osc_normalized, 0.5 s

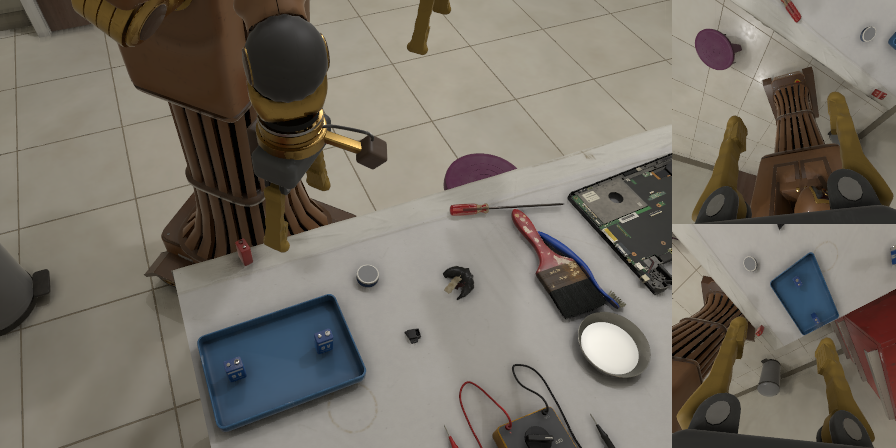R 400 -413 303, 0 0 -100, -4 -100 0, 86. L 430 -22 324, 0 0 -100, 0 -100 0, 100. Camera 595 -742 792, -24 54 -81, 91 42 1

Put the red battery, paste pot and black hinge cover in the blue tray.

[0.184, 0.368, -0.618, -0.010, -0.008, -0.312, -0.42, 0.001, 0.000, 0.000, 0.000, 0.000, 0.000, -1.00]
